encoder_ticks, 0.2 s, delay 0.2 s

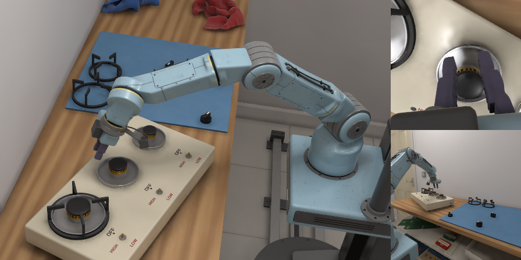R joints -32 49 -16 62 -3 58 -16, 712 293 157, 34 12 -93, 31 -95 0, 23. Torso joints 508. Base. Camera 427 1462 1252, 3 -77 -64, -99 -12 9
1682,2604,1871,2753,2020,2705,1861,23,508,0,0,2048

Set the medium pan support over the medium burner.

1775,2586,1877,2813,2040,2674,1827,23,508,0,0,2048
